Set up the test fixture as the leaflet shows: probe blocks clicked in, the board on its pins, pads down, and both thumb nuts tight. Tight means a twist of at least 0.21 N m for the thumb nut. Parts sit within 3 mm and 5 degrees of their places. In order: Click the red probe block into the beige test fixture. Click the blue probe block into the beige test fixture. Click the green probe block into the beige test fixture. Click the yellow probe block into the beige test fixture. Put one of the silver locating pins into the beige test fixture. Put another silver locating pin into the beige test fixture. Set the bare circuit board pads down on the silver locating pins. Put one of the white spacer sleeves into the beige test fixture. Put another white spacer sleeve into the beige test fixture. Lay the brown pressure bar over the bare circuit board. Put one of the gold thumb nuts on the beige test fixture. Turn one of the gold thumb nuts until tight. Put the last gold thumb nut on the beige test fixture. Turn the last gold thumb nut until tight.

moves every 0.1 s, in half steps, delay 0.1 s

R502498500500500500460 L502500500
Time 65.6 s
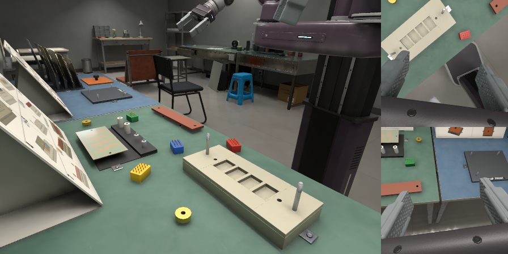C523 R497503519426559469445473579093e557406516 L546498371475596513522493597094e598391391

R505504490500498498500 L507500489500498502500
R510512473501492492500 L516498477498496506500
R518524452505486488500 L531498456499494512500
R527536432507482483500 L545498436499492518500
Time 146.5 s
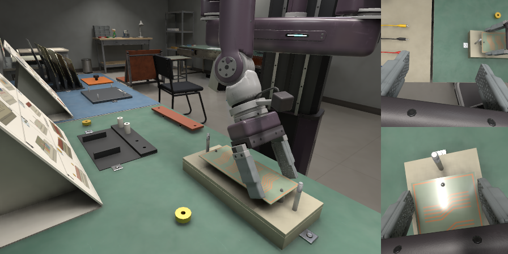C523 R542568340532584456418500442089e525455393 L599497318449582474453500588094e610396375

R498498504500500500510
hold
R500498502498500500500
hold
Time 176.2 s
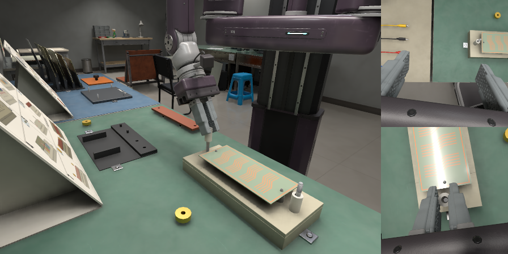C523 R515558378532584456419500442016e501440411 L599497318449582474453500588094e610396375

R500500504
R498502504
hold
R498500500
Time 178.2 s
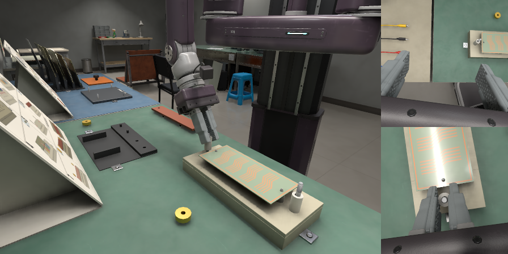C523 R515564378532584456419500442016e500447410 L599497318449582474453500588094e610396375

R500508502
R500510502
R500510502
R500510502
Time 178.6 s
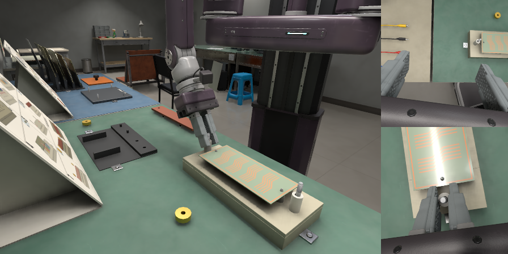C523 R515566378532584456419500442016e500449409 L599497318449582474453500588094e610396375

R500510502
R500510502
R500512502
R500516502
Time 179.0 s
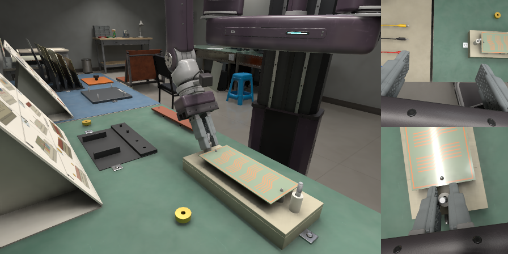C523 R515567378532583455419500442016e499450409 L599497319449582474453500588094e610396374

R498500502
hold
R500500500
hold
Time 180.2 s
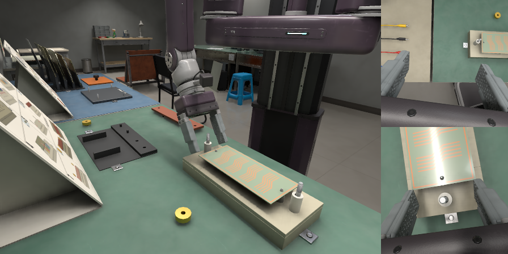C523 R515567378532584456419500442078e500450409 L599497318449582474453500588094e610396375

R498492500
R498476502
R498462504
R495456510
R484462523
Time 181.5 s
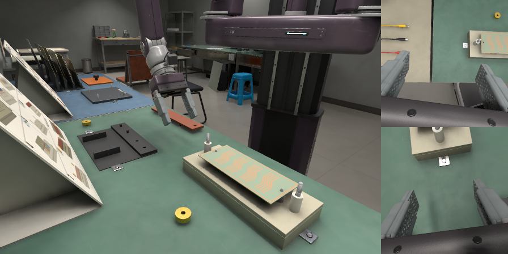C523 R495561409537579451420500440078e473446441 L598497318449582474453499588094e610396374

R509516612496498496500
R518516605496498496500
R524516598498498496500
R523520587500498496500
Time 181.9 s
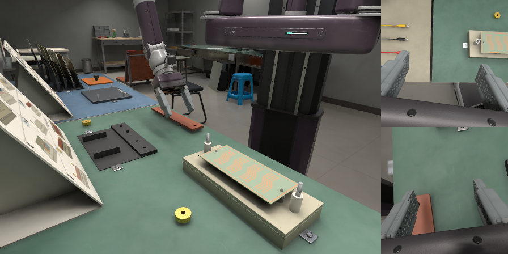C523 R497564432539575447420499440078e469452467 L599497318449582474453500588094e610396374

R519524569500498498500
R513526545500498498500
R508526521
R502520506
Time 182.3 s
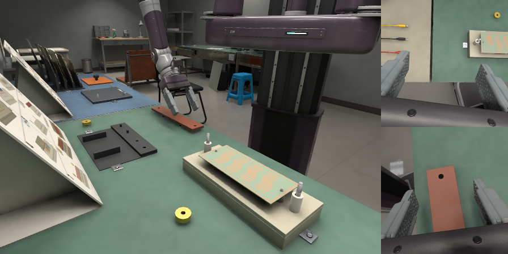C523 R501569445541574446421500439078e470458479 L599497319449582474453500588094e610396374

hold
R500502500
hold
hold
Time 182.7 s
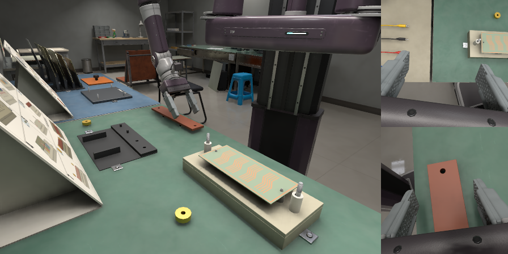C523 R501571445541574447421500439078e470459479 L599497318449582474453500588094e610396374

hold
hold
R502498498
hold
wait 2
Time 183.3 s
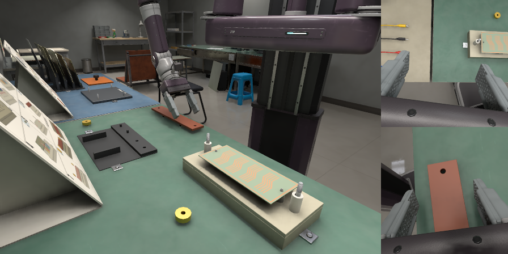C523 R501571445541574447421500439078e470459479 L599497319449582474453500588094e610396375

R502512498
R504526498
R502530498
R500526498
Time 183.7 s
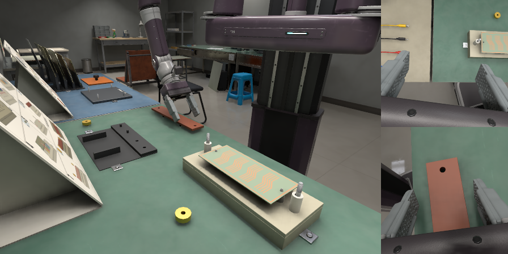C523 R502576444542574447421500439078e470463479 L599497319449582474453500588094e610396375

R500522500
R502516500
R500508500
hold
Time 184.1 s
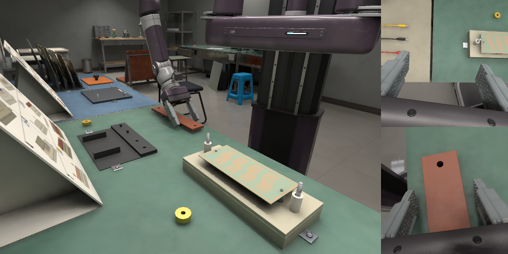C523 R502579444541574447421500439078e469467479 L599497319449582474453500588094e610396374

hold
R502498500500498502464
hold
R500500500500500500500
hold
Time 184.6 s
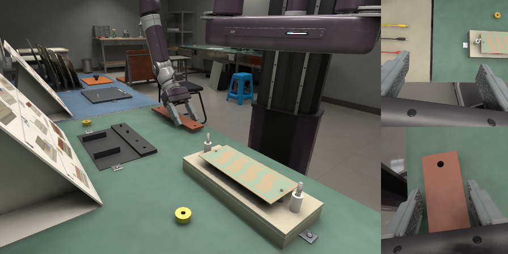C523 R502579444541574447421500438051e470467478 L599497319449582474453500588094e610396375

R500500500
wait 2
R500482498
R499462492502500500500
R496448470504500502500
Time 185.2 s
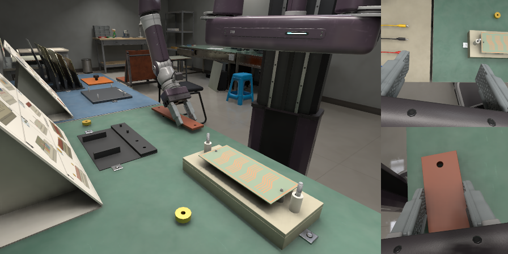C523 R501575444541575448421500438051e470463477 L598497319449582473453500588094e610396375

R490442447506500504500
R486450423507500508500
R483460403509502509500
R482470397509502509500
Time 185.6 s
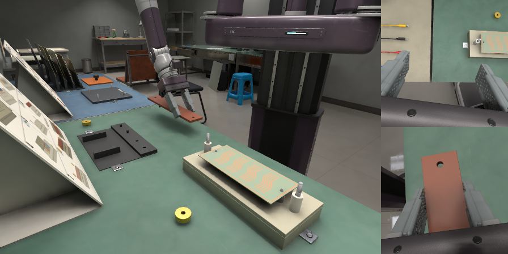C523 R499566431539579452422501438051e471450456 L599497319450582473453500588094e610396375

R480476393509502509500
R480478393509502509500
R482476393509502509500
R492474392507502510500
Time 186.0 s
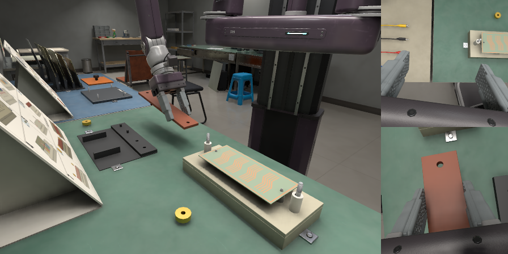C523 R494561409533585459421501439051e479441431 L598497318450582473453500588094e610396375

R502472392505502508500
R516472394502502504500
R530470395
R547470402498502498500
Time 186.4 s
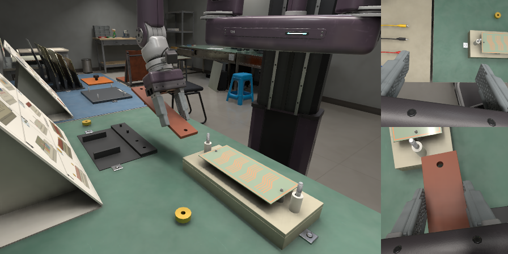C523 R496555383528588463420500440051e490436415 L599497318449582474453500588094e610396375

R561470409496502496500
R574472418492500495500
R580472424489500493500
R587472429487500491500
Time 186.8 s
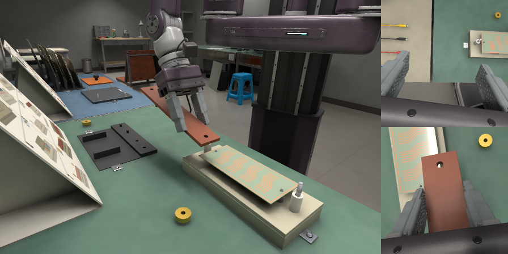C523 R509550366530586460420500440051e502433406 L599497318449582474453500588094e610396375

R591472433487500489500
R591474435485500489500
R589478437487502489500
R582490442487502491500
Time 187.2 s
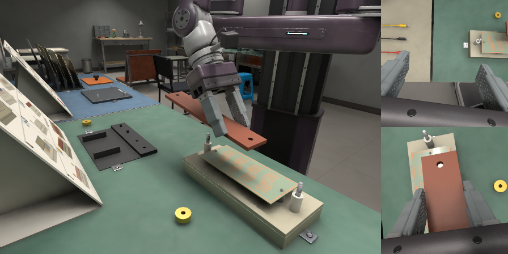C523 R528545351536580452419500441051e515434402 L599497318449582474453500588094e610396375

R570506451489500493500
R550526466492500495500
R529536480496500496500
R512534493
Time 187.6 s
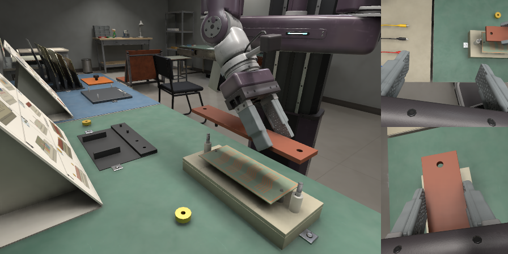C523 R541548341539575447419500441051e521442398 L599497318449582474453500588094e610396375

R502524500
R500512502
hold
hold
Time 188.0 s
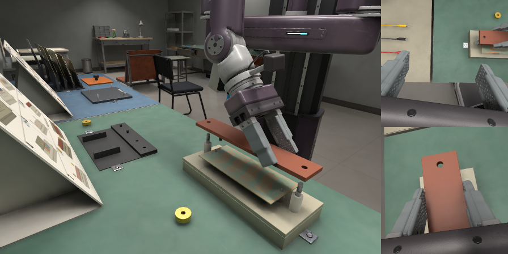C523 R542553340540574446419501441051e522445397 L599497318449582474453500588094e610396375

hold
hold
hold
R496496504
hold
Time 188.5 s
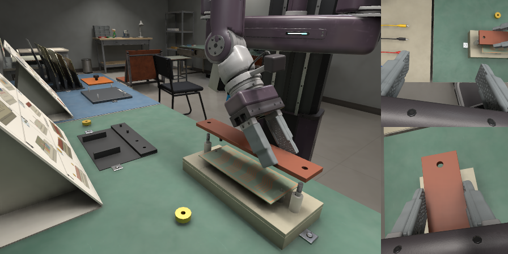C523 R542553340539574446419501441051e522445397 L599497318449582474453500588094e610396375

hold
hold
R500500502
R498502502
R498504502
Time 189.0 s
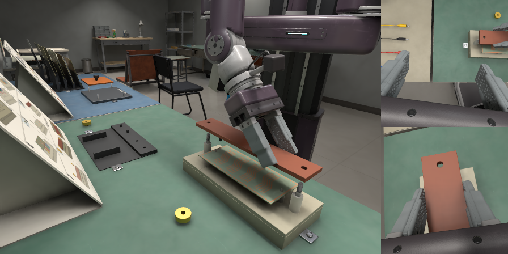C523 R542553340539575446419501441051e522446397 L599497318449582474453500588094e610396375

R498506502
R498508502
R498508504
R500508504498502502500
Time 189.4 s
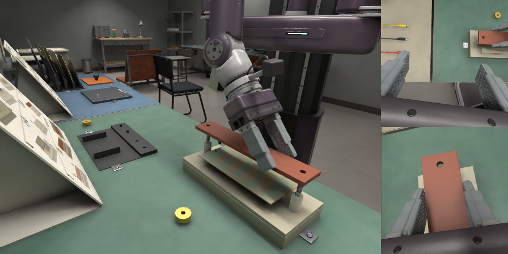C523 R542556340539574446419500441051e521447397 L599497318449582474453500588094e610396375

R500508502
R498508502500500500500
R498508504
R498508504
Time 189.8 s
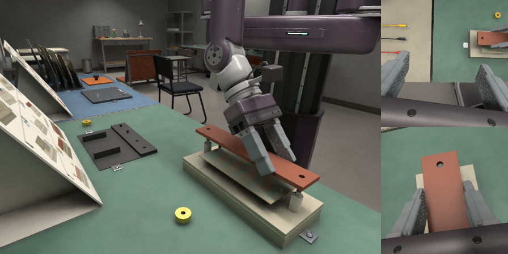C523 R542558340539574446419500442051e521450396 L599497318449582474453500588094e610396375

R500508504
R500508502
R498508504
R498508502
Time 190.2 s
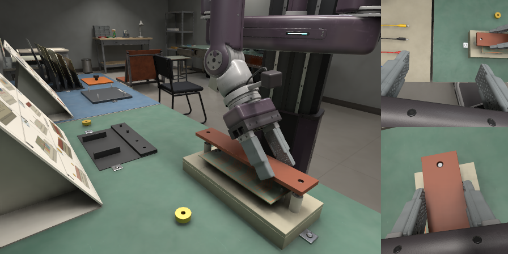C523 R542560340539574446419500442051e521452396 L599497318449582474453500588094e610396375

R498508504
R498506504
R500508504
R500508504
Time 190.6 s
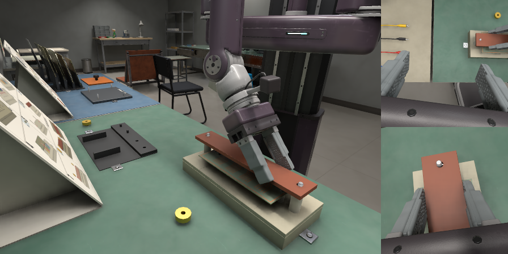C523 R542562340539574446419500442051e521454395 L599497318449582474453500588094e610396375

R498504502
R498504502
R498504504
R500504504500502500500
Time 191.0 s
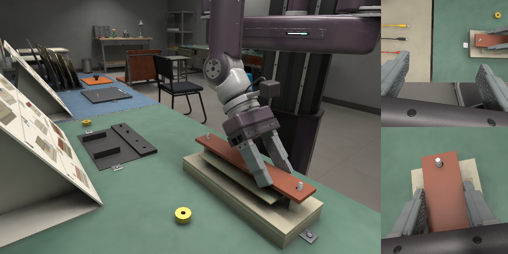C523 R542564340539574446419500442051e521455395 L599497318449582474453500588094e610396375

R498504504
R498504504500500500500
R498506504
R498508504
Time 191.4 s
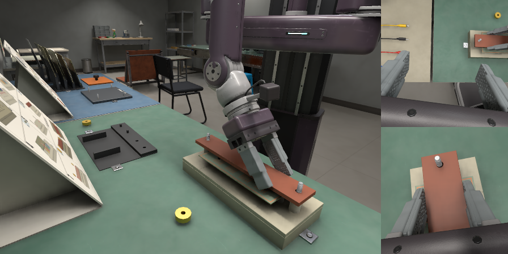C523 R542565340539574445419500442051e521456395 L599497318449582474453500588094e610396375

R498498504
hold
R498498502
hold
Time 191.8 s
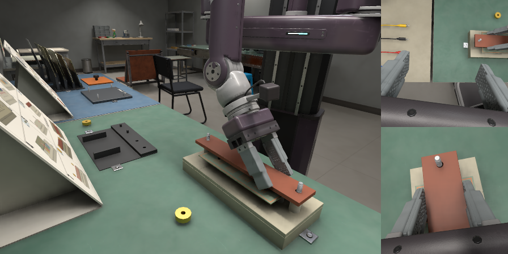C523 R542565340539574445419500442051e521456395 L599497318449582474453500588094e610396375

hold
hold
R498498504500500500515
hold
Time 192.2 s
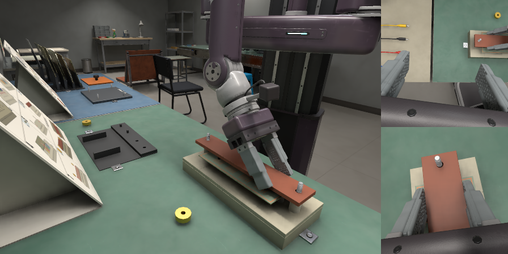C523 R542565340539574445419500442051e521456395 L599497318449582474453500588094e610396375

hold
R500498502
R500492502
R500478502
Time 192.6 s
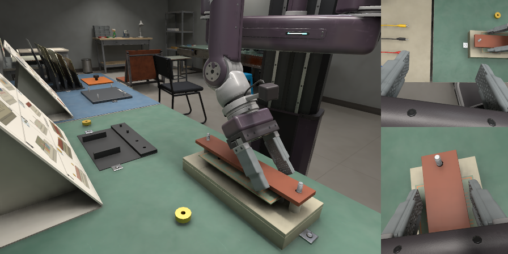C523 R542563341539574445419500442066e521456395 L599497318449582474453500588094e610396375

R498462502500498502500
R494450502502492502500
R488448501506484504500
R482462501509476507500
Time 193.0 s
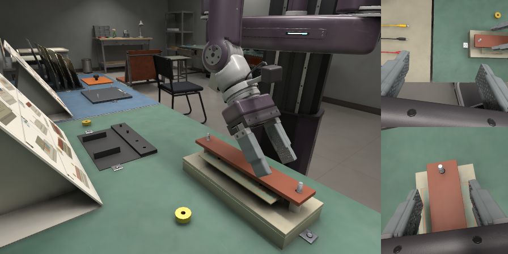C523 R540554340541577451424500435066e520446396 L599497318449582474453500588094e610396375

R476478500511470509500
R472492500511466511500
R472498500511466511500
R472504500509466511500
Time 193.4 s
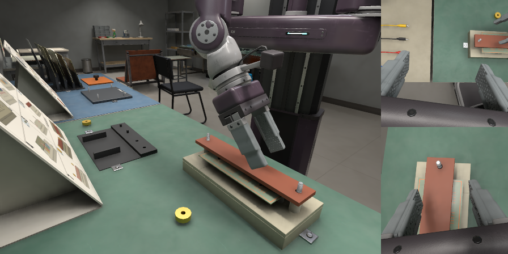C523 R535552340545582465439500421066e515442390 L599497318449582474453500588094e610396375

R470506502509466513500
R470506502507468515500
R470508502505466516500
R470508500505466516500
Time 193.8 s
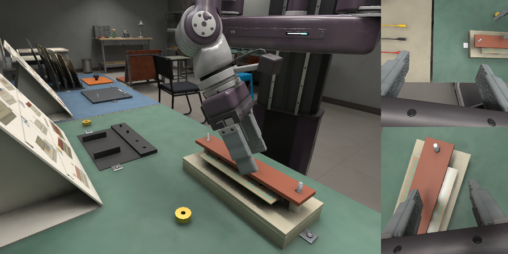C523 R529554340543589481461500408066e512443386 L599497318449582474453500588094e610396375

R470508500505466516500
R468508500503466516500
R468508500503466516500
R468506498501468516500
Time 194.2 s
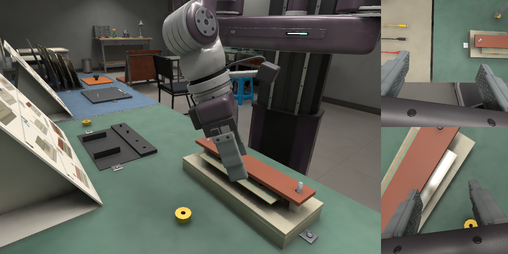C523 R522556339535593495485500401066e511446383 L599497318449582474453500588094e610396375

R466506499501468516500
R468506498499466516500
R468506496499466516500
R468506496497466516500
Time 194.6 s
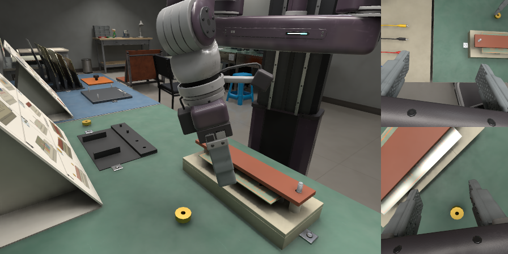C523 R515558338525597503510500401066e511449381 L599497318449582474453500588094e610396375

R468508496497468516500
R468508496495468516500
R467510494495466516500
R467514494493466515500
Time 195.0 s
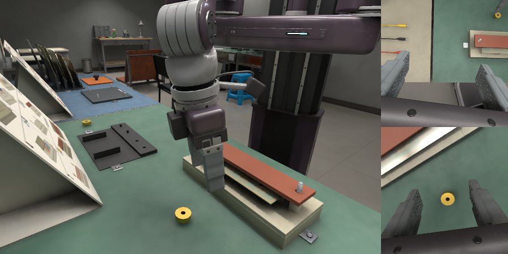C523 R508560337512599505535500406066e511451380 L599497318449582474453500588094e610396375

R467520494493468515500
R470528496493470513500
R476536496493476511500
R482542497495482508500
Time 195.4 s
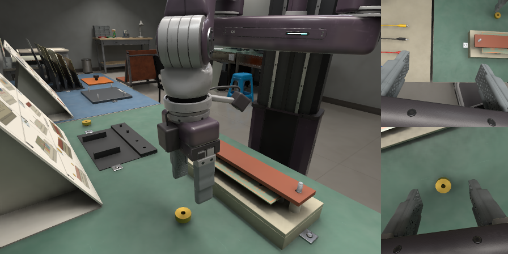C523 R501567335502600501556500417066e510456379 L599497318449582474453500588094e610396375

R490542501496490506500
R496532500
R498520502498498500500
hold
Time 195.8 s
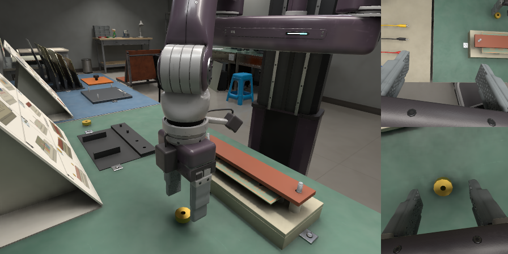C523 R500574335500600500559500419066e510462379 L599497318449582474453500588094e610396375

hold
hold
hold
R498510502500500500490
R496520502
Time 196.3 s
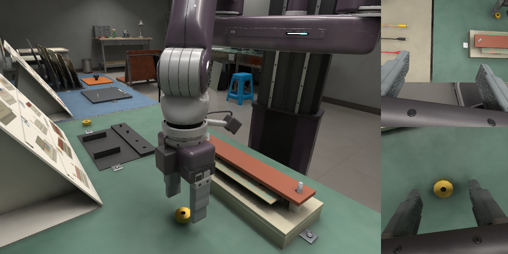C523 R500575335500600500559500419056e510464379 L599497318449582474453500588094e610396375

R496522504
R496520504498500502500
R498516502
R500512502
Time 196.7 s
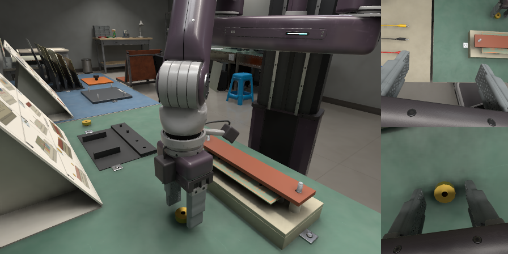C523 R499579335500600500559500419056e510468378 L599497318449582474453500588094e610396375

R500506502
hold
hold
R500498502500500500462
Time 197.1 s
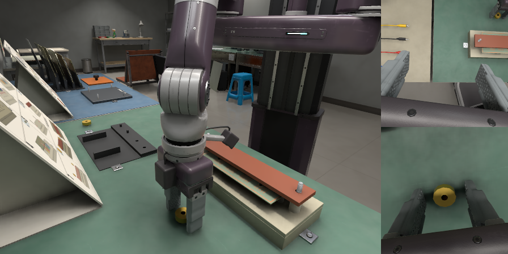C523 R499581335499600500559500419056e510469378 L599497318449582474453500588094e610396375

hold
hold
hold
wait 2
R504484504500498500500
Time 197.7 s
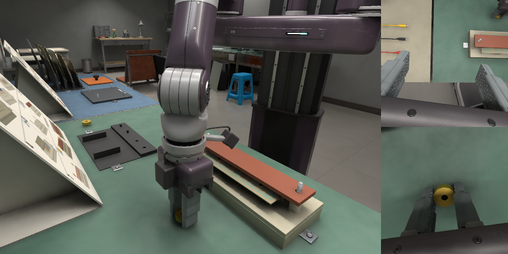C523 R499580335499600500559500419029e510469378 L599497318449582474453500588094e610396375

R510470503500494500500
R524460500500486500500
R538460501500476498500
R550460502500470498500
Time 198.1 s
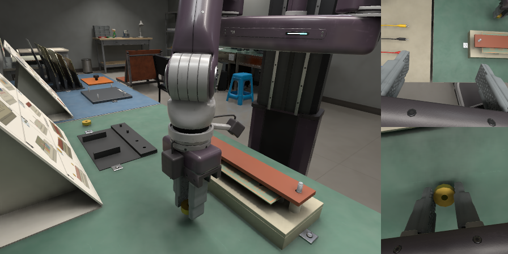C523 R505573335500600499569500428029e513462378 L599497318449582474453500588094e610396375

R556458500500466500500
R558456500502464500500
R558456500502464500500
R558458500500464498500
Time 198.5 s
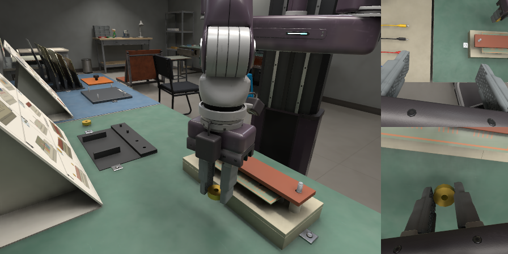C523 R516565334499600500584500445029e521453378 L599497318449582474453500588094e610396375

R558458500500464498500
R558458500500464500500
R558458500500464500500
R558458502500466498500
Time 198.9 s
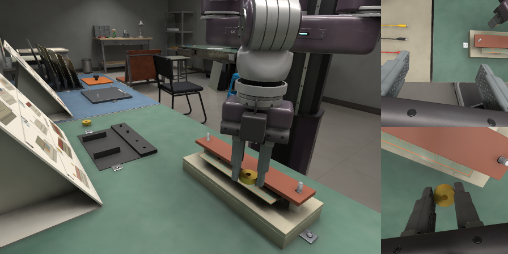C523 R529556333500600500595500470029e529446380 L599497318449582474453500588094e610396375

R558458500500466498500
R556464500502466500500
R552472500502466500500
R546486500500470500500
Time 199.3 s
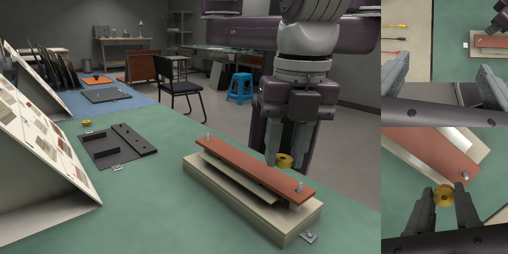C523 R542548332500600500600500498029e536442381 L599497318449582474453500588094e610396375

R538500501500476500500
R528520502500482498500
R516532501500490498500
R508530501
